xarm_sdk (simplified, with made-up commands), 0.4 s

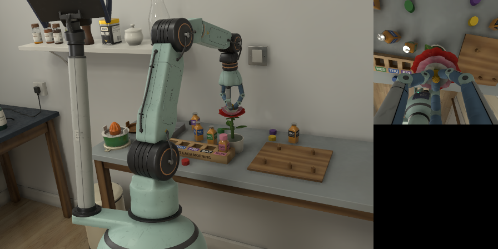R 451 -138 196, 0 0 -100, -52 -86 0, 10, tips 0 -12 145, 12 7 145, -11 7 145. Base. Camera -973 -440 702, 88 31 -37, 30 -95 -7
arm.set_servo_cartesian([451.3, -138.2, 196.0, 179.9, -0.1, -31.2])
arm.set_gripper_position(60)
arm.move_thumb(0.0, -12.4, 145.3)
arm.move_index(11.8, 7.0, 145.0)
arm.move_middle(-11.2, 6.6, 145.3)
base.move(0.0, 0.0, 0.0)

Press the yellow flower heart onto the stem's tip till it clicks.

arm.set_servo_cartesian([451.7, -138.7, 198.0, 179.9, -0.1, -31.2])
arm.set_gripper_position(102)
arm.move_thumb(0.0, -17.2, 145.6)
arm.move_index(15.9, 8.9, 145.5)
arm.move_middle(-15.1, 8.5, 145.8)
base.move(-0.1, -0.2, 0.0)
